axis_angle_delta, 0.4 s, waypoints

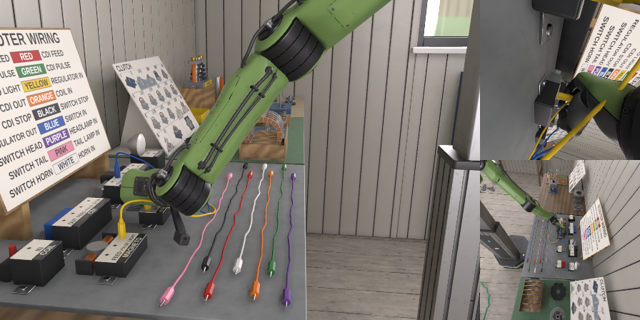R -83 -688 38, -93 -7 -36, 6 -100 6, 0, tips 11 35 105, 19 54 106, 5 44 62, -10 43 55. Base. Camera 731 -371 358, -95 -16 -28, -17 99 0

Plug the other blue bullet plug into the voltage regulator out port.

position: 0.3 0.0 0.0; rotation: 0.20 -0.07 0.98 3.3; thumb: 0.6 -0.1 0.1; index: -0.1 0.5 0.0; middle: 0.1 0.0 0.7; ring: 0.0 -0.1 0.7
base: 0.0 0.0 0.0
